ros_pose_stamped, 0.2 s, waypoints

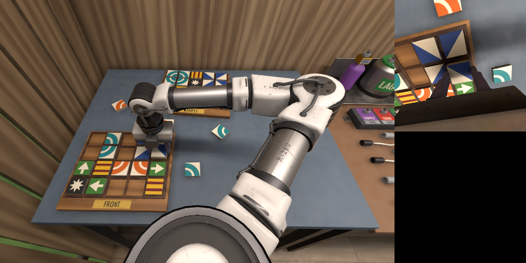R 593 128 53, 1 0 -100, -1 -100 0, 49. Base. Head 0 52. Camera 245 0 595, 62 0 -79, 0 -100 0
pose: {position: {x: 0.5935, y: 0.1281, z: 0.0534}, orientation: {x: -1.000, y: 0.003, z: -0.005, w: 0.002}}
gripper: {position: 0.0491}
base: {forward: 0.0000, left: 0.0000, turn_left: 0.000}
head: {pan: 0.001, tilt: 0.907}

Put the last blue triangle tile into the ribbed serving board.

pose: {position: {x: 0.5934, y: 0.1271, z: 0.0484}, orientation: {x: -1.000, y: 0.007, z: -0.005, w: 0.002}}
gripper: {position: 0.0393}
base: {forward: 0.0002, left: 0.0001, turn_left: 0.000}
